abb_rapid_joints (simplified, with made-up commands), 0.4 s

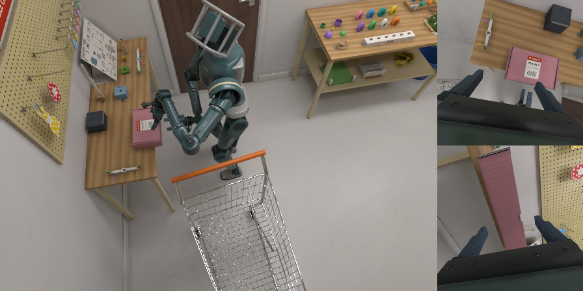R joints 30 0 -104 70 -57 -92 24, 412 51 835, 100 -2 0, 0 1 100, 100. L joints 79 50 -73 126 61 -93 71, 457 173 1085, 49 0 -87, -2 -100 -1, 110. Torso joints 471. Base. Camera 201 1154 2412, -5 -49 -87, -98 18 -4
T_ROB_R: MoveAbsJ [30.1,0.4,-104.2,70.0,-56.8,-92.4,24.2], v10, fine, tool0;
T_ROB_R: g_MoveTo 99.9;
T_ROB_L: MoveAbsJ [78.6,49.7,-72.7,126.2,61.0,-92.9,70.8], v10, fine, tool0;
T_ROB_L: g_MoveTo 110.0;
Set_torso [471.0];
Set_base [0.0,0.0,0.0];

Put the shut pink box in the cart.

T_ROB_R: MoveAbsJ [32.1,-0.1,-102.6,66.2,-56.1,-88.2,26.4], v60, fine, tool0;
Set_base [0.2,0.0,0.0];
